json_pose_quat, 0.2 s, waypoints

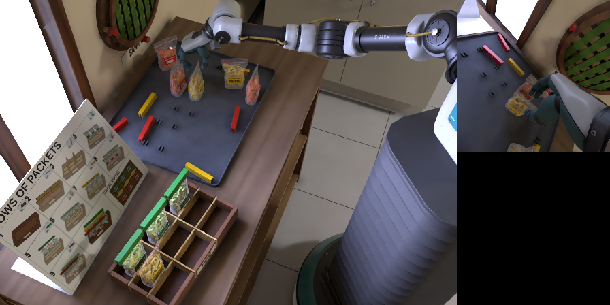R 474 -661 940, -3 2 -100, 90 -44 -3, 31, tips 15 24 125, 24 69 125, 7 69 125, -10 40 66, -22 39 60. Base. Camera 725 437 2044, -18 -55 -82, -95 31 0
{"arm": {"position": [0.474, -0.661, 0.940], "rotation": [0.016, -0.847, -0.531, 0.006], "gripper": 0.031, "thumb": [0.015, 0.024, 0.125], "index": [0.024, 0.069, 0.125], "middle": [0.007, 0.069, 0.125], "ring": [-0.010, 0.040, 0.066], "little": [-0.022, 0.039, 0.060]}, "base": [0.000, 0.000, 0.000]}

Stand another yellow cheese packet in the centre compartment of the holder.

{"arm": {"position": [0.475, -0.661, 0.925], "index": [0.023, 0.069, 0.126], "middle": [0.006, 0.069, 0.125], "little": [-0.021, 0.039, 0.060]}}
